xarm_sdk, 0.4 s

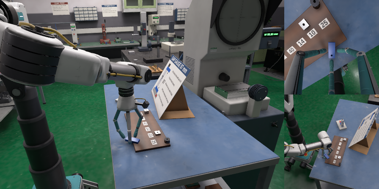R 463 -218 25, 0 0 -100, -89 -46 0, 43, tips 0 -28 200, 24 14 200, -24 14 199. Base. Camera 422 -883 498, 14 91 -38, 99 -17 -3
arm.set_servo_cartesian([462.7, -217.7, 24.9, -180.0, 0.0, -62.4])
arm.set_gripper_position(211)
arm.move_thumb(0.0, -27.9, 199.8)
arm.move_index(24.5, 14.4, 199.8)
arm.move_middle(-24.4, 14.0, 199.4)
base.move(0.0, 0.0, 0.0)

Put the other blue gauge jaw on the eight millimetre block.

arm.set_servo_cartesian([462.7, -218.1, 20.2, -179.8, 0.0, -62.4])
arm.set_gripper_position(192)
arm.move_thumb(0.0, -24.5, 199.5)
arm.move_index(21.5, 12.4, 199.8)
arm.move_middle(-22.4, 13.0, 199.4)
base.move(0.0, 0.1, 0.0)
